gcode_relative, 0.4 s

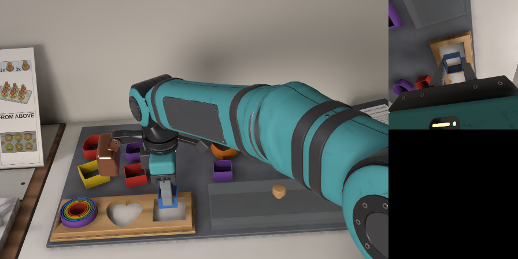R 564 211 76, -1 0 -100, -99 13 0, 38. Camera -168 233 734, 82 -10 -57, -16 -99 -6

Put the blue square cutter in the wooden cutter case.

G91 G1 X-0.4 Y0.4 Z-23.2 A0.0 B0.0 C0.5 S28.7
